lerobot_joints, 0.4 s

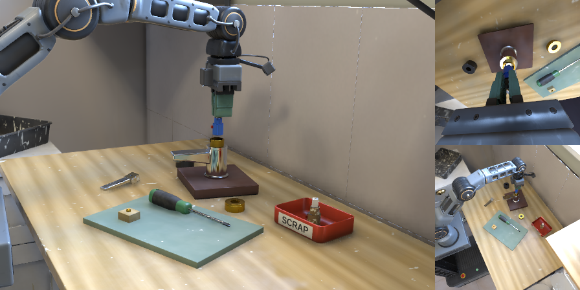R joints -9 45 54 0 81 15, 637 91 1022, 0 0 -100, -10 -99 0, 9. Torso joints 468. Camera 154 -977 1244, 39 89 -25, 92 -40 2
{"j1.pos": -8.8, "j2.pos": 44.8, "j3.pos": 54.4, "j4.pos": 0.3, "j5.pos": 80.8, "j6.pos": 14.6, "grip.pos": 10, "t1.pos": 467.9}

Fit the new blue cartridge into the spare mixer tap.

{"j1.pos": -9.0, "j2.pos": 44.6, "j3.pos": 56.6, "j4.pos": -0.2, "j5.pos": 78.9, "j6.pos": 15.3, "grip.pos": 0, "t1.pos": 467.9}
